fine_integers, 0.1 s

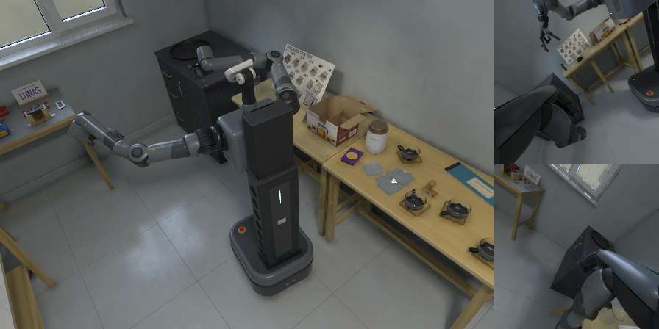R 568 42 1083, 0 0 -100, 100 1 0, 96, tips 17 -13 122, 29 106 123, 6 107 125, -13 40 67. L 468 584 949, 6 -12 -99, -25 96 -13, 16, tips 17 -31 124, 25 -63 125, 6 -63 124, -13 -40 66. Base. Camera -1102 496 2055, 67 -26 -69, -45 -88 -11
56820,4226,108271,22109,22314,-12,9600,1686,-1298,12184,2906,10601,12348,560,10706,12459,-1311,4040,6720,46816,58374,94911,-4025,30700,-1943,1568,1703,-3084,12403,2498,-6322,12455,560,-6281,12414,-1313,-4046,6643,0,0,0

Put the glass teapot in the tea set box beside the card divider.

57423,3024,107654,22011,22410,-16,8846,1686,-298,12384,2806,9701,12448,560,9706,12459,-1326,4035,6698,46816,58375,94911,-4025,30700,-1942,1579,1700,-3019,12353,2509,-6237,12459,560,-6287,12411,-1316,-4052,6645,0,0,0
